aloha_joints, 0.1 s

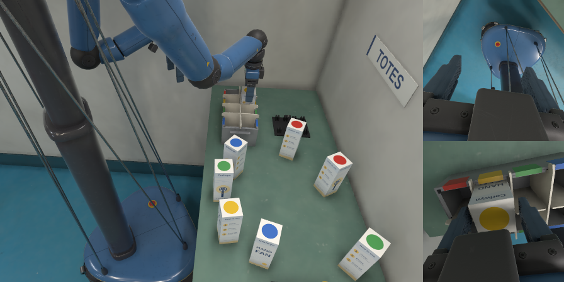R joints -28 28 64 0 -92 58, 541 32 146, 0 0 -100, -50 -87 0, 74. L joints 0 -21 132 0 -111 0, 295 215 199, 0 0 -100, 0 -100 0, 94. Torso joints 831. Base. Camera -41 -747 806, 34 63 -70, 89 -45 3
[-0.001, -0.365, 2.304, 0.002, -1.939, -0.001, 1.00, -0.494, 0.497, 1.112, -0.003, -1.612, 1.015, 0.78, 0.831, 0.000, 0.000, 0.000]

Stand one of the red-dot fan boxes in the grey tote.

[-0.001, -0.365, 2.304, 0.002, -1.939, 0.000, 1.00, -0.492, 0.495, 1.134, -0.003, -1.631, 1.014, 0.78, 0.831, 0.000, 0.000, 0.000]
